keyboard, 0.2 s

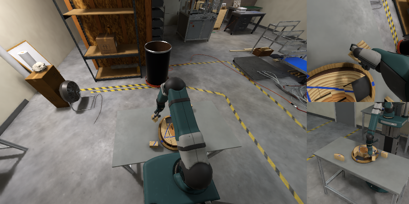R 72 859 521, 39 80 -46, -51 60 61, 0, tips 73 79 78, 22 52 76, 5 52 79. Base. Camera 976, 0 76 65, 100 0 0

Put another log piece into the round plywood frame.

> d62 r1 w24 q16
